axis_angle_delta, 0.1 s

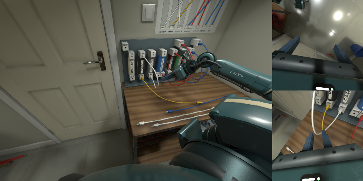R 399 -458 185, 70 26 -66, 35 -94 0, 27. L 301 378 210, 0 -1 -100, 1 100 -1, 110. Base. Head -34 38. Camera 101 -48 459, 65 -44 -61, -56 -83 0

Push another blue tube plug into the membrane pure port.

right position: -3.9 -0.5 -3.0; rotation: -0.01 0.03 1.00 10.0
left position: 0.0 0.0 0.0
base: 0.0 0.0 0.0
